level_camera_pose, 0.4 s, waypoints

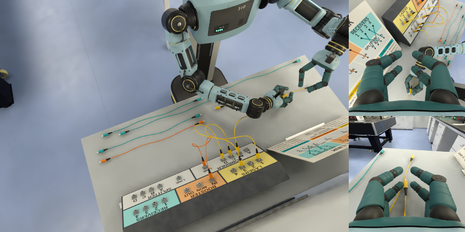R 501 1021 543, 81 32 49, 51 0 -86, 14, tips 19 -15 131, 19 15 131, -19 15 131, -19 -14 131. L 460 776 446, -44 71 -56, -79 0 62, 19, tips 19 18 131, 19 -18 131, -19 -18 131, -19 18 131. Base. Camera 1075, -3 92 39, 100 3 0
R625755386581532549551500414014t500500500i500500500m500500500r500500500 L615694361456571444421500562019t500500500i500500500m500500500r500500500 B500500500

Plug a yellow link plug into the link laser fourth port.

R628758388580533551554500416014 L615694361456571445421500562019m500499501
